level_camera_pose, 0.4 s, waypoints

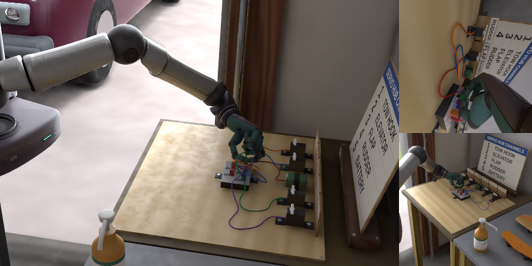R 162 793 1279, -11 50 -86, 99 2 -11, 0, tips 19 34 106, 18 57 108, 6 38 76, -9 41 57, -21 40 51. Camera 833, 2 48 88, 100 -4 0
R540698570489550414599502489000t500500500i500500500m500500500r500500500l500500500

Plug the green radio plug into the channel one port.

R541699570t502519488i504482487
